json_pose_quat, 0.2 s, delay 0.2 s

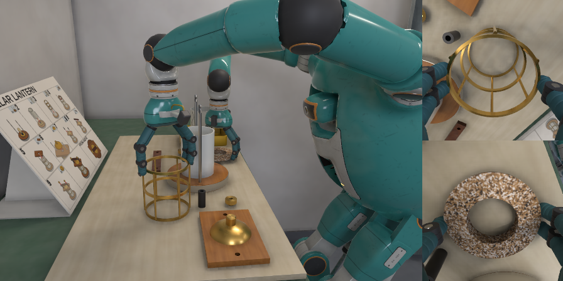R 406 -166 30, -1 0 -100, -87 49 1, 97, tips 0 -58 146, 12 56 147, -12 56 147. L 567 157 131, 0 0 -100, 86 50 0, 95, tips 0 58 147, 12 -54 147, -12 -55 147. Base. Camera 549 830 403, -11 -94 -31, -99 11 1
{"right": {"position": [0.406, -0.166, 0.030], "rotation": [0.004, 0.507, -0.862, -0.001], "gripper": 0.097, "thumb": [0.000, -0.058, 0.146], "index": [0.012, 0.056, 0.147], "middle": [-0.012, 0.056, 0.147]}, "left": {"position": [0.567, 0.157, 0.131], "rotation": [0.001, -0.498, -0.867, 0.003], "gripper": 0.095, "thumb": [0.000, 0.058, 0.147], "index": [0.012, -0.054, 0.147], "middle": [-0.012, -0.055, 0.147]}, "base": [0.000, 0.000, 0.000]}

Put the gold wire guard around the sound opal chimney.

{"right": {"gripper": 0.082, "thumb": [0.000, -0.039, 0.147], "index": [0.012, 0.042, 0.147], "middle": [-0.012, 0.041, 0.147]}, "left": {"position": [0.567, 0.157, 0.141], "gripper": 0.080, "thumb": [0.000, 0.040, 0.147], "index": [0.012, -0.039, 0.147], "middle": [-0.012, -0.040, 0.147]}}
